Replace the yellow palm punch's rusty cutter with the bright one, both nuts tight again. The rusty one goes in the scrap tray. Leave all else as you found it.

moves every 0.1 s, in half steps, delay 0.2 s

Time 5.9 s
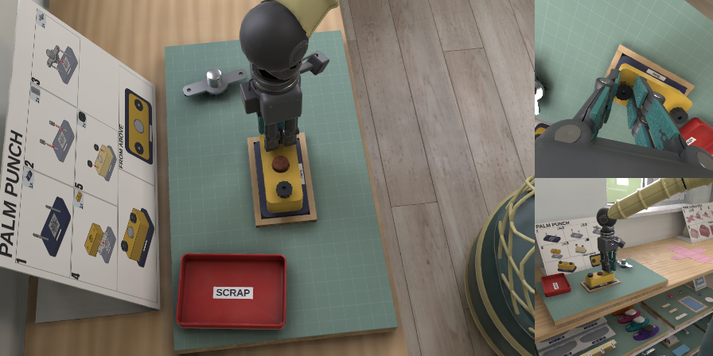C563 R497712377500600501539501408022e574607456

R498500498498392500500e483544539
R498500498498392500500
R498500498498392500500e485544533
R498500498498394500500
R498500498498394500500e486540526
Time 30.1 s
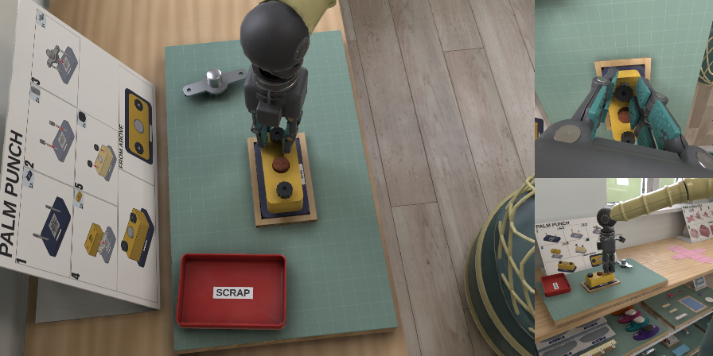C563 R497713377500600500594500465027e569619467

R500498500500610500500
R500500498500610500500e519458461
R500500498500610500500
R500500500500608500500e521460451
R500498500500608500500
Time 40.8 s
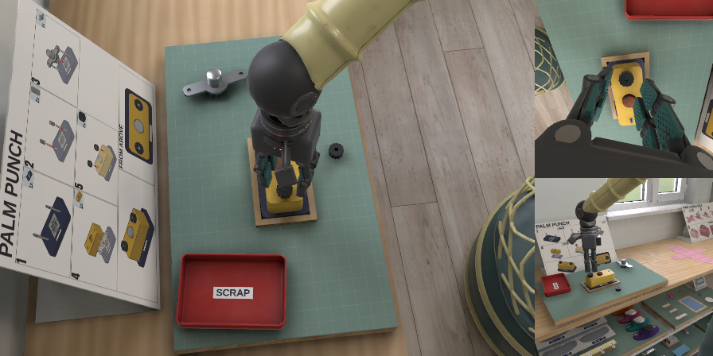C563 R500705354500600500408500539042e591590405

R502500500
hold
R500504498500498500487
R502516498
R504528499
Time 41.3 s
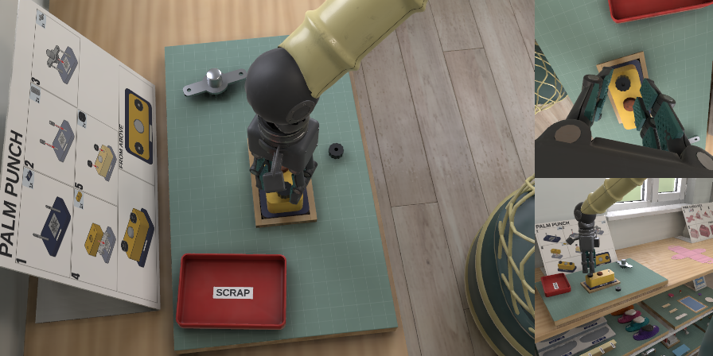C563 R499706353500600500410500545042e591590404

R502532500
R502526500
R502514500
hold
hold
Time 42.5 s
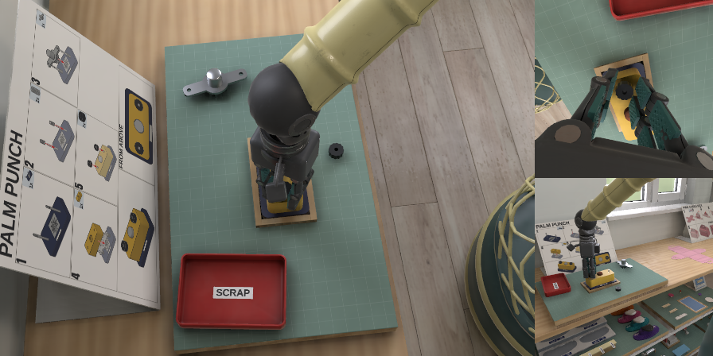C563 R500712353500600500410500544029e590592403

hold
hold
hold
R500500498500472500500
R500500498500428500500e474510552
R500500500500398500500
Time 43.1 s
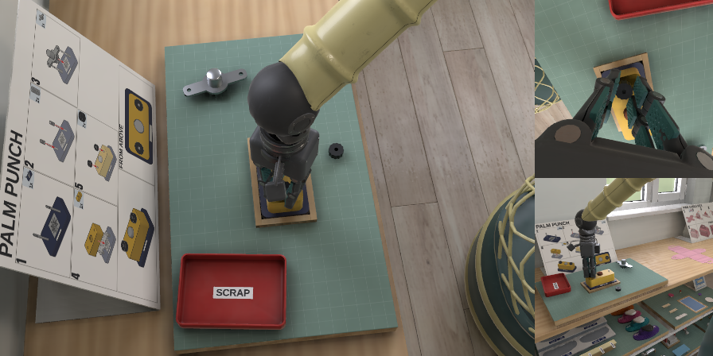C563 R500712353500600500410500544022e590592403

R502500500498390498500
R502500498498390498500e461526575
R502500498498390498500
R502500498498390498500
R502500498498390498500e465538566
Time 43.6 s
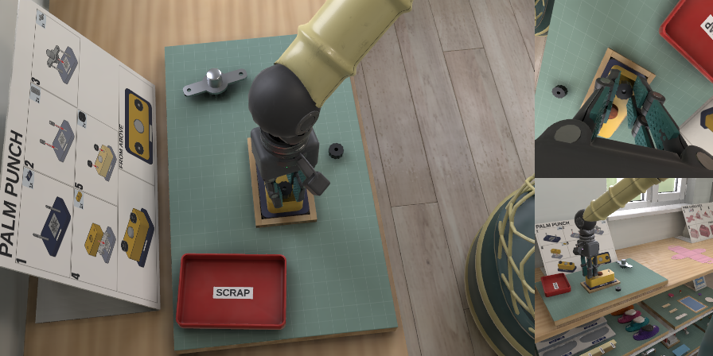C563 R500712353499600501409500458021e582596419

R502500498498390498500
R502500500498390498500e466542560
R502500498498390498500
R502500498498390498500e470544551
R502500498498390498500
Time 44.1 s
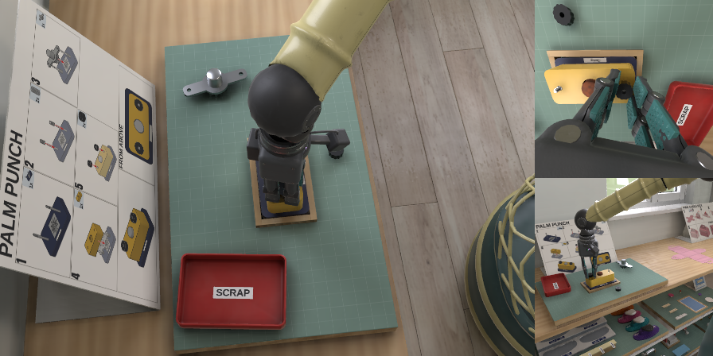C563 R500712353499600500502501400021e572607438

R502500500498392500500e474546543
R502500500498392500500
R502500500498390498500e478544536
R502500498500390498500e477546532
R502500498500390500500
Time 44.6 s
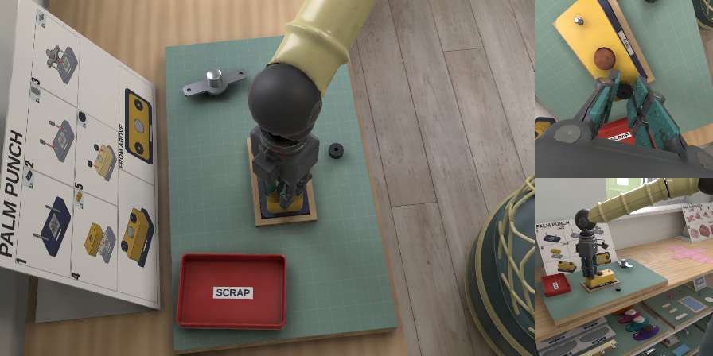C563 R500712353499600500587501451021e565618448

R502500498498392500500e482542525
R502500500498394498500
R502500500500396498500e485540521
R502500498500396500500
R502500498500396500500e486536515
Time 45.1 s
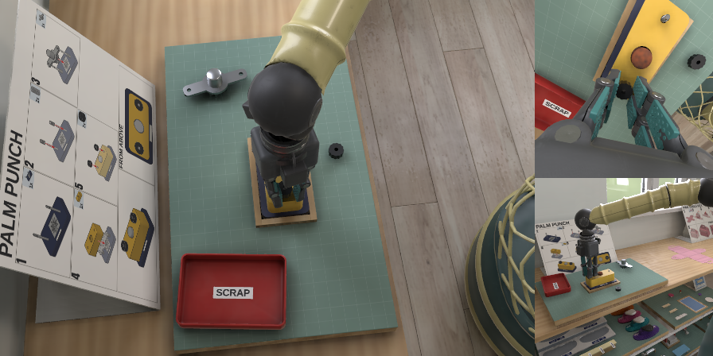C563 R500712353500600500591500541021e561627454

R502500498500396498500
R502500498498396498500e489534514
R502500498498394498500
R502500498500408498500e492530510
R502500498500448500500
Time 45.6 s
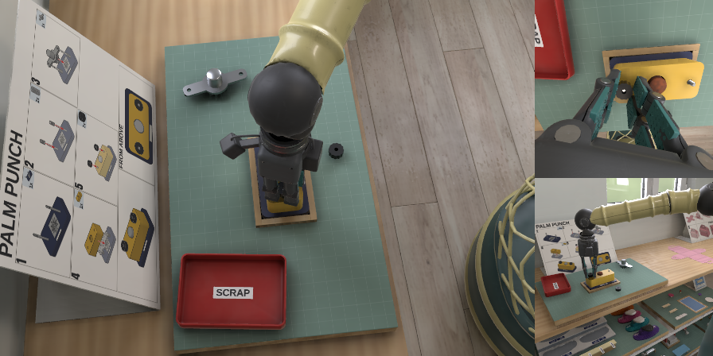C563 R500712353499600500516500599021e558636458

hold
hold
R502500498500502500510
R502500498500502500506
hold
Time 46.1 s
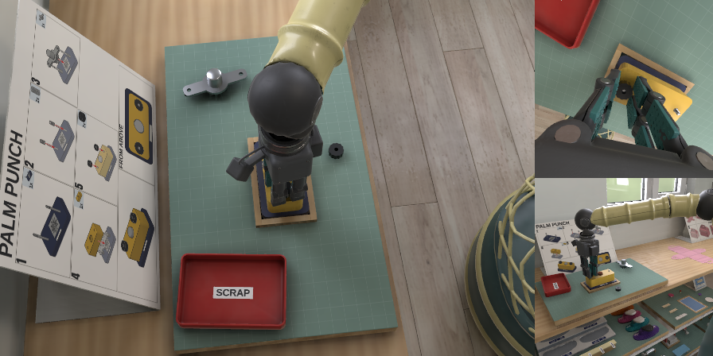C563 R500712353500600500472500596021e557640459

R500500500
hold
R500500500500532500500
R500500500500574500500e506480493
R500498498500598500500
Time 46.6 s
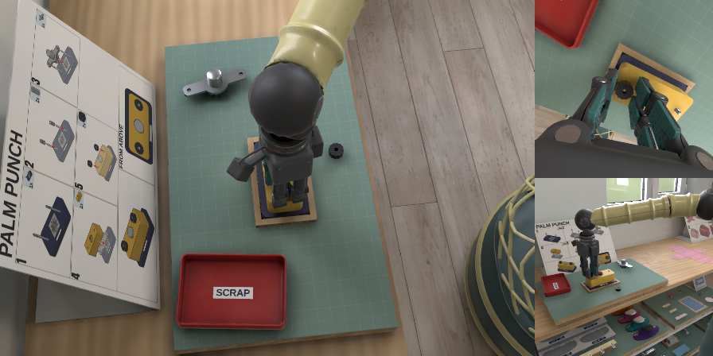C563 R500712353500600500473500596028e557640459

R500500500500604500500e510472490
R500498500500604500500
R500500500500604500500e511470488
R500498498500604500500
R502500498500604500500e512468484
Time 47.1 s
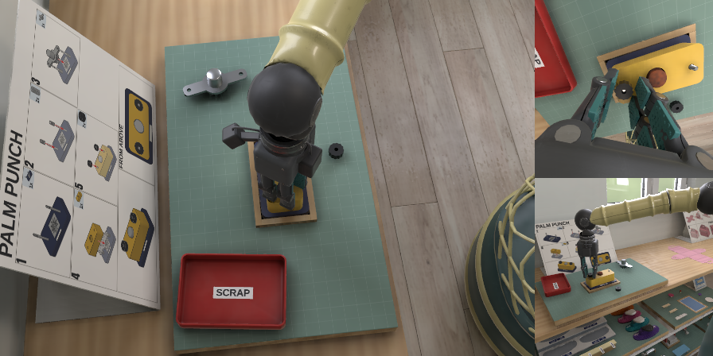C563 R500712353500600500564500577028e560631455

R500498500500606500500
R500500500500608500500e514464481
R500498498500608500500
R502500498500608500500e518460473
R500498500500610500500
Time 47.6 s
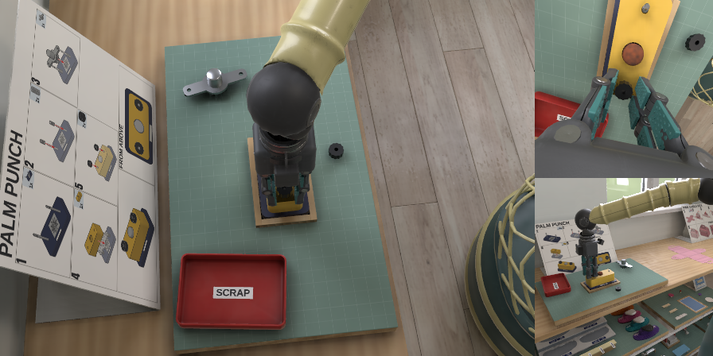C563 R500712353500600500600500497028e563623451

R500498500500610500500e521460470
R500498500502610500500
R500500500502608500500e523462462
R500498500500608500500
R500500500500610500500e526462457
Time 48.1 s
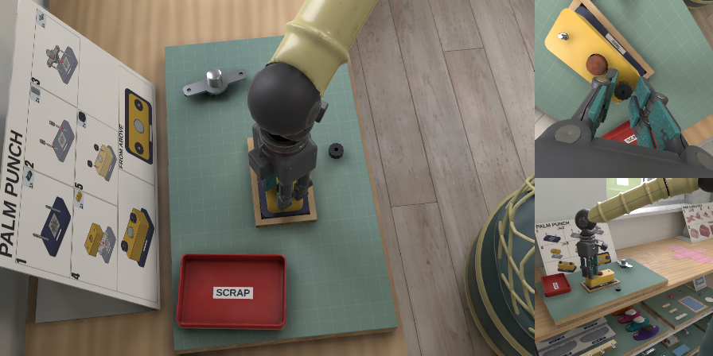C563 R500712353500600500547500412028e569612442

R500498500500610500500
R500498498500608500500e530464449
R502498498500608500500
R502500500500610500500e531468441
R500498500502610500500
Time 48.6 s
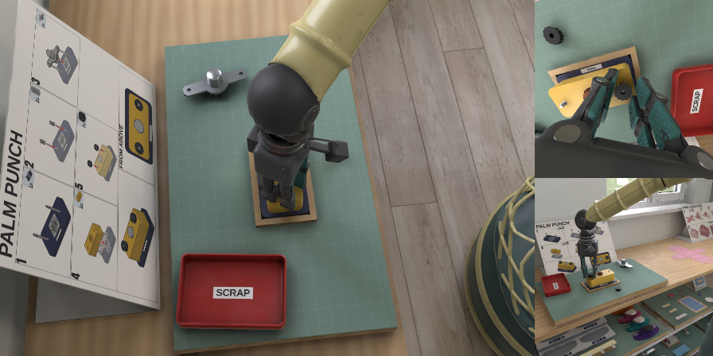C563 R500712353500600500447500415028e576601430

R500500500502608500500e530474437
R500500500500608500500
R500498500500610500500
R500498500500592500500e529488441
R500498498500548500500
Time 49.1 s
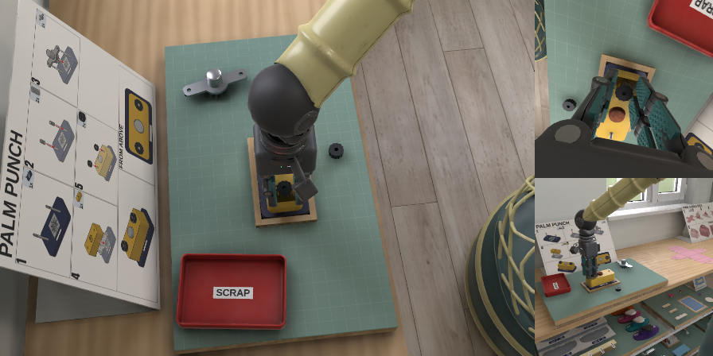C563 R500712353500600500400500503028e585594413

R500502502500514500500
hold
R500498498502498500490
hold
R500500500500500500500
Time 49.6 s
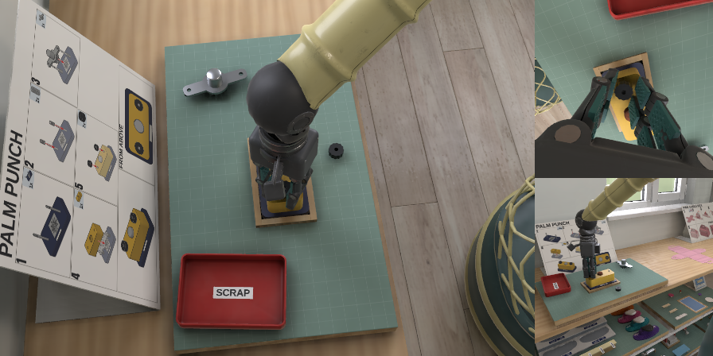C563 R500713353500600500411500545028e589592405

hold
hold
hold
hold
hold
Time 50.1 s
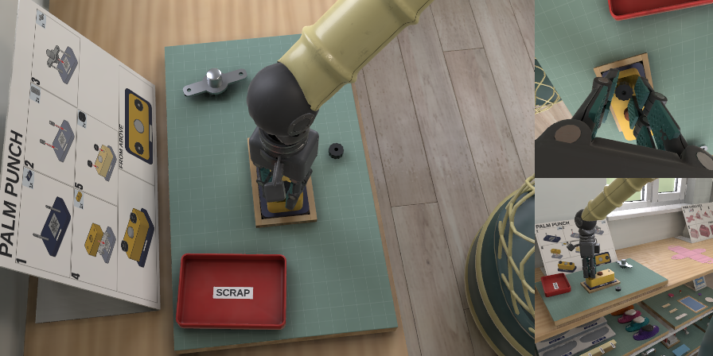C563 R499712353500600500410500544022e589592405

R502500498500482500500
R502500498500440500500e480508543
R502500500500404500500
R502500500498392500500
R500500500498390498500e461526575
